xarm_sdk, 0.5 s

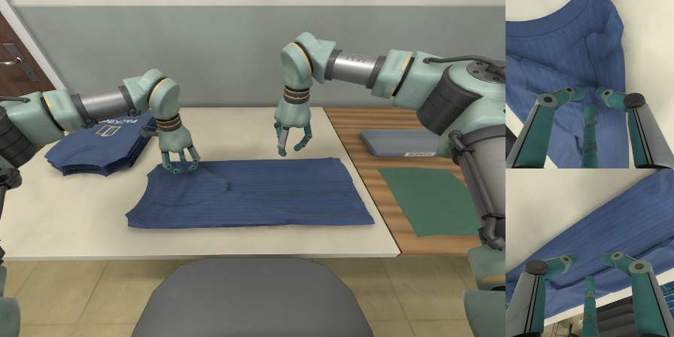R 564 -104 920, 0 0 -100, -87 -50 0, 40, tips 0 -28 147, 24 14 146, -24 14 146. L 543 215 857, 0 1 -100, 94 34 0, 21, tips 0 18 147, 15 -9 146, -16 -9 147. Base. Head 0 45. Camera 108 1 1286, 70 0 -71, 0 -100 0
right.set_servo_cartesian([564.1, -103.6, 919.6, -179.9, 0.0, -60.2])
right.set_gripper_position(237)
right.move_thumb(0.0, -28.1, 146.6)
right.move_index(23.9, 13.9, 146.4)
right.move_middle(-23.9, 14.2, 146.5)
left.set_servo_cartesian([542.8, 214.7, 857.1, 179.8, -0.3, 109.8])
left.set_gripper_position(124)
left.move_thumb(0.0, 18.4, 146.6)
left.move_index(15.4, -9.3, 146.2)
left.move_middle(-16.1, -9.4, 146.8)
base.move(0.0, 0.0, 0.0)
head.move(0.0, 44.9)

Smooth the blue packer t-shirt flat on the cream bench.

right.move_thumb(0.0, -27.6, 146.5)
right.move_index(23.8, 13.6, 146.4)
right.move_middle(-23.7, 13.7, 146.5)
left.set_servo_cartesian([524.5, 165.0, 859.2, 179.8, -0.3, 109.8])
left.set_gripper_position(126)
left.move_thumb(0.0, 18.1, 146.4)
left.move_index(16.3, -9.2, 146.1)
left.move_middle(-16.4, -9.4, 146.8)
head.move(-0.2, 44.9)
